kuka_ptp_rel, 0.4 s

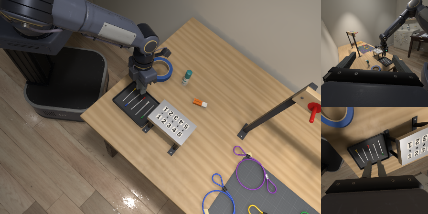R joints 33 38 28 100 116 -57 -5, 476 -352 123, 4 -22 -97, 59 -78 20, 17. L joints 13 8 -2 126 79 69 29, 404 96 389, 35 -93 -7, -92 -33 -23, 110. Torso joints 527. Camera 465 -758 899, 10 40 -91, 99 7 14

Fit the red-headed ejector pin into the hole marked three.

R: PTP_REL {A1 -6.32, A2 10.98, A3 -3.11, A4 -11.81, A5 0.91, A6 -14.70, A7 -8.40}
